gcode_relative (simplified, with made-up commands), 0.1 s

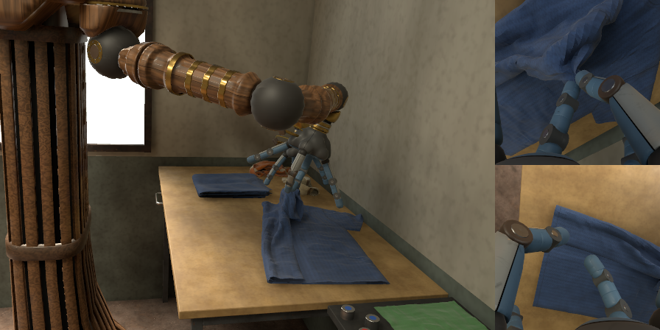R 579 -215 1079, -35 1 -94, 54 82 -19, 35, tips 0 -28 179, 146 0 157, 0 27 179, -146 0 157. L 749 201 959, 0 0 -100, 0 100 0, 0, tips 0 10 182, 121 0 175, 0 -8 183, -121 0 175. Base. Camera 141 -1437 1484, 23 94 -26, 97 -22 7

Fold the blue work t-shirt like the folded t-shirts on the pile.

T1 G91 G1 X0.0 Y0.0 Z0.0 A0.0 B0.0 C0.0 S34.8
T2 G91 G1 X0.0 Y0.0 Z0.0 A0.0 B0.0 C0.0 S0.4
